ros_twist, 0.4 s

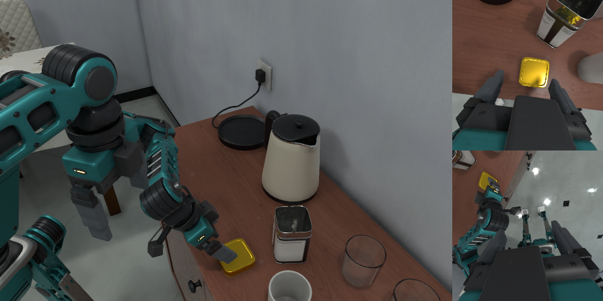R 408 39 328, 0 0 -100, 0 -100 0, 94. L 490 206 70, 36 36 -86, 69 -72 -1, 94. Camera 684 -247 716, -27 73 -63, 94 33 -3

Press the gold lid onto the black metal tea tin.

right_twist: {linear: {x: 0.000, y: 0.000, z: 0.000}, angular: {x: 0.00, y: 0.00, z: 0.00}}
right_gripper: {position: 0.094}
left_twist: {linear: {x: 0.030, y: -0.027, z: -0.007}, angular: {x: 0.01, y: -0.03, z: 0.04}}
left_gripper: {position: 0.094}
